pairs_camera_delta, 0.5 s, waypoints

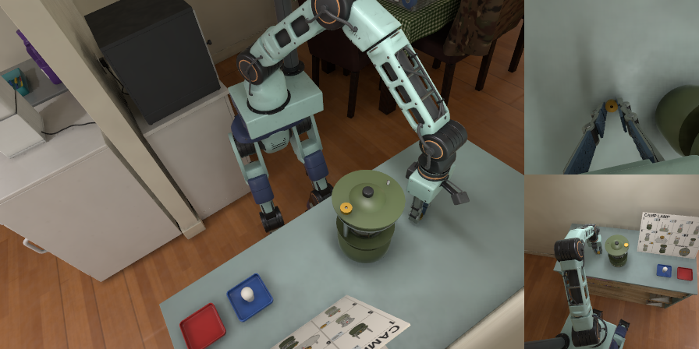R 424 102 871, 20 61 77, -72 62 -31, 25. Base. Camera 1706, -20 -60 -77

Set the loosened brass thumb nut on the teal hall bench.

position x=+1 y=+3 z=+4 rotation rx=-0.1 ry=-0.3 rz=+0.2 grip=+12 | base forward=+0 left=+0 turn_left=+0.0
